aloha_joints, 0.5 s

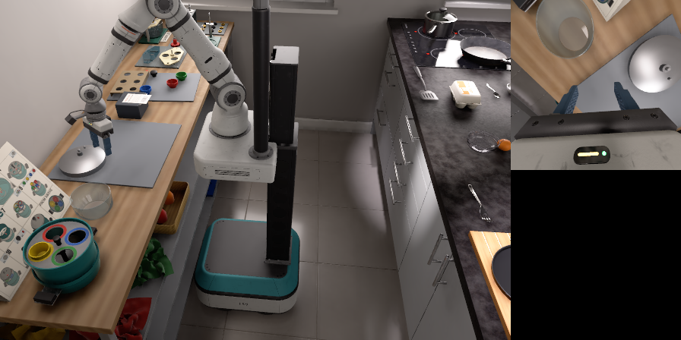R joints -25 23 117 7 35 -36, 485 219 182, 5 10 -99, 83 -56 -1, 65. Torso joints 598. Base. Camera -191 1341 1106, 9 -75 -66, -99 -11 -1
[-0.445, 0.399, 2.040, 0.119, 0.616, -0.622, 0.59, 0.598, 0.000, 0.000, 0.000]

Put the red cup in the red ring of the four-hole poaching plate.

[-0.119, 0.344, 2.197, 0.139, 0.566, -1.046, 0.59, 0.598, 0.000, 0.000, 0.000]
